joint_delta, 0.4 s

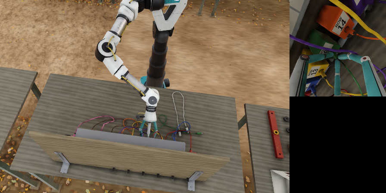R joints 81 41 -108 84 -146 55 90, 725 -278 106, 67 -22 -71, -68 22 -70, 13, tips 0 -22 200, 7 4 197, -8 4 197. Torso joints 501. Base. Camera 1186 -473 1426, -50 16 -85, 23 97 5

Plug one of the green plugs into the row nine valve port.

R504493506453524471463503t500500500i482493493m519494492 B500500500
